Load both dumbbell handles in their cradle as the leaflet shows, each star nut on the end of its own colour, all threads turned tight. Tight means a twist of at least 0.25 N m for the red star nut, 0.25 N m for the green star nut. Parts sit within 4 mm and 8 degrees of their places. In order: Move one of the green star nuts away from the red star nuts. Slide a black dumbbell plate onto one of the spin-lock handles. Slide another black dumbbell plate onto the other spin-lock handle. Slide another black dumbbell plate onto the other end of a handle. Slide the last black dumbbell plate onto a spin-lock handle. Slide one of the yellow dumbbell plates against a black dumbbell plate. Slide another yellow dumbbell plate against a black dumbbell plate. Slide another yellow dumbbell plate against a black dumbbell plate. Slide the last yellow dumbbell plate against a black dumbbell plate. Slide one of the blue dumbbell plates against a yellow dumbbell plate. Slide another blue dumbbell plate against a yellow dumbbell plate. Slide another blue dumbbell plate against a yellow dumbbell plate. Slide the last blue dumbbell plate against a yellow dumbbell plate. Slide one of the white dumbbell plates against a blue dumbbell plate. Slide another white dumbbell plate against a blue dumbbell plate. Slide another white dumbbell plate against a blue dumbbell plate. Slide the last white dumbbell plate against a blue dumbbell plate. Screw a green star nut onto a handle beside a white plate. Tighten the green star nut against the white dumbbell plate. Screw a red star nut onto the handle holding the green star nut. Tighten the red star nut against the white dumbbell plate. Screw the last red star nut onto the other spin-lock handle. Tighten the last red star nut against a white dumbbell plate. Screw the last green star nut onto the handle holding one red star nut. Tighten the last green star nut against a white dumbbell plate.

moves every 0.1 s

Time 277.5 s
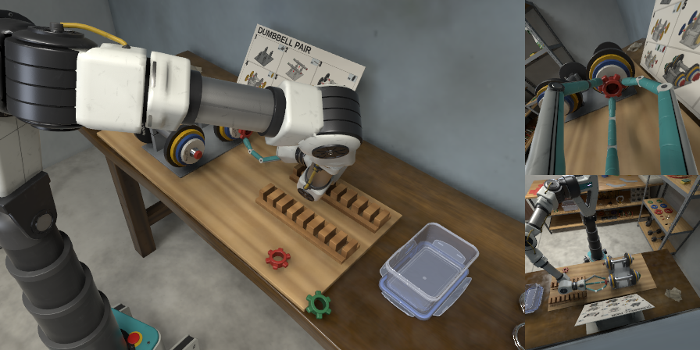C541 R487675498430518569549582529043t500472700i524514699m476513700e522593389

R507499491533492467500m503499499e499506489
R502498496547488452500i500499500m500501500e498510489
R499498499554486445500e497512490
R499498499556486443500m499501500
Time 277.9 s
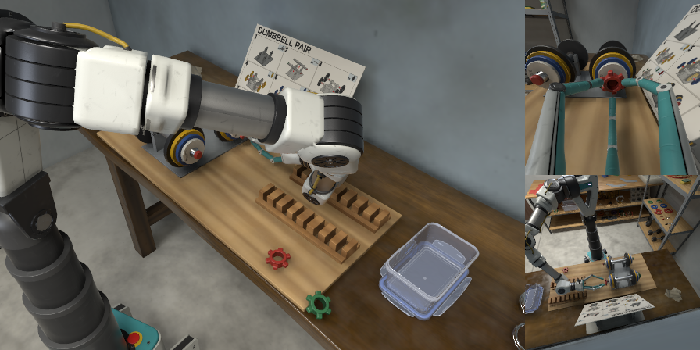C541 R489675496430518569570538561040t500474699i523514699m477513700e522595385

R499499499557486442500
R499499499557486442500e497514492
R499499500557485442500
R498499500557485442500
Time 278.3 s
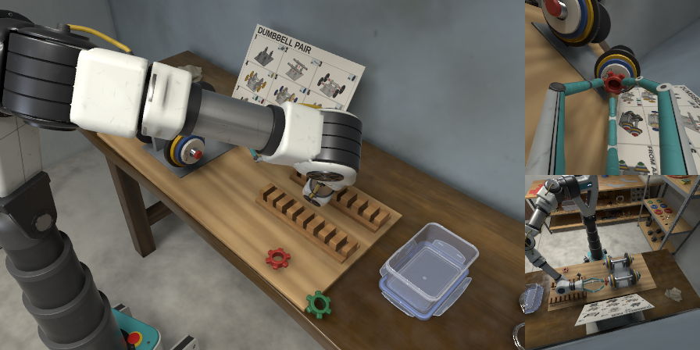C541 R489675495430517569556453568040t500474699i523513699m477513700e521599382

R498499500557485442500
R499498499558486442500
R499498499558486442500
R499498499557486442500e494513492
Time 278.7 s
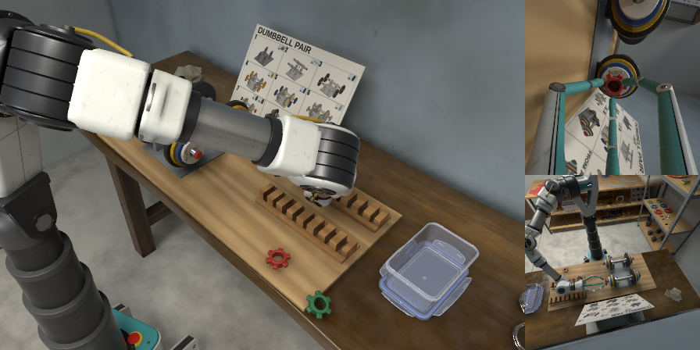C541 R489675495430517569500403524040t500474699i523514699m477513700e520603378

R498499499555486443500
R499498500546489453500
R498499499534491465500
R499499499521495479500
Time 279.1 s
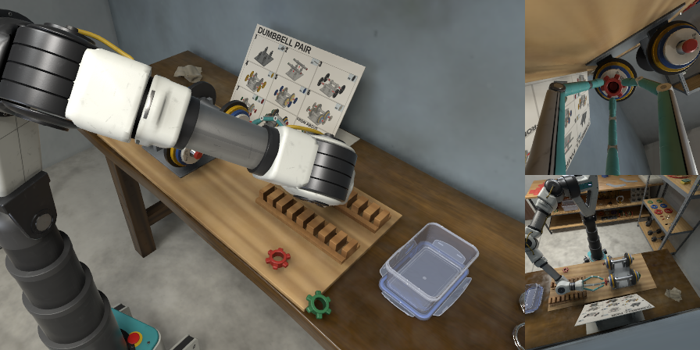C541 R489676495430517569451418471040t500474699i523513699m477513700e518606376

hold
hold
hold
hold
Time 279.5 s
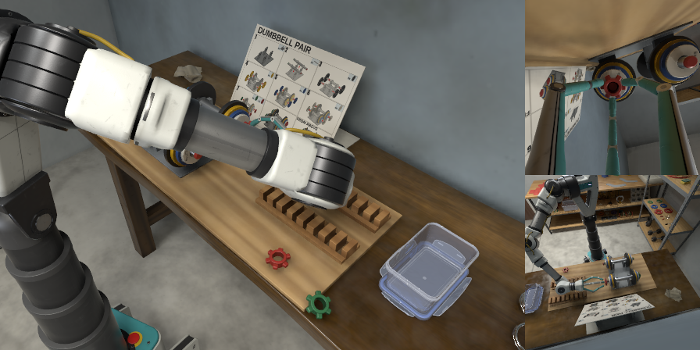C541 R489676495430517569444426462040t500474699i523513699m477513700e518607376

R498498500
R497498501
R492498507
R486498512497501503500
R486498512483504517500
